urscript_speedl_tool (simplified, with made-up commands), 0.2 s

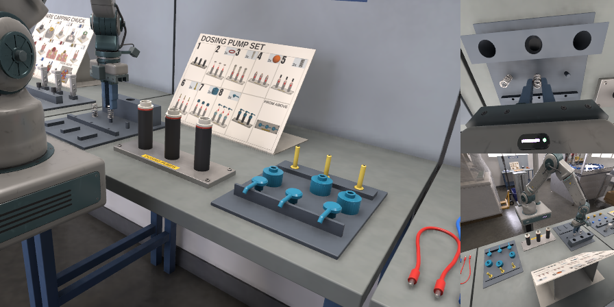R -326 284 1068, 0 100 1, 82 0 -58, 17. Base. Camera 339, 3 36 93, 100 -8 0

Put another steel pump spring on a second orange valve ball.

speedl(in_tool([-0.010, 0.053, -0.156, 0.00, 0.00, 0.00]), a=5)
rq_move(227)
set_base([0.000, 0.000, 0.00])
